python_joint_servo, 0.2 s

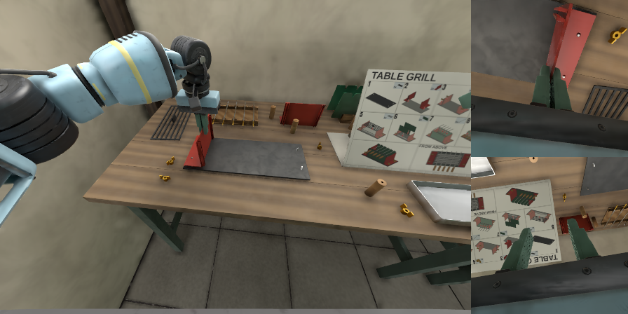R joints 150 75 -75 117 98 -104 43, 440 -384 313, 47 1 -88, -1 100 1, 50. L joints 129 14 -92 61 -84 94 -139, 632 103 112, -1 1 -100, 11 99 1, 3. Torso joints 343. Base. Head 0 47. Camera 216 0 423, 69 0 -73, 0 -100 0
right.servo_j([2.622, 1.317, -1.302, 2.049, 1.715, -1.808, 0.745])
right.gripper.move(0.050)
left.servo_j([2.253, 0.249, -1.602, 1.067, -1.459, 1.644, -2.434])
left.gripper.move(0.003)
torso.move(0.343)
base.move(0.000, 0.000, 0.000)
head.move(0.000, 0.813)

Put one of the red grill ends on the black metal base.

right.servo_j([2.622, 1.319, -1.302, 2.051, 1.715, -1.808, 0.745])
left.servo_j([2.253, 0.248, -1.603, 1.065, -1.461, 1.644, -2.433])
left.gripper.move(0.000)
head.move(-0.002, 0.811)
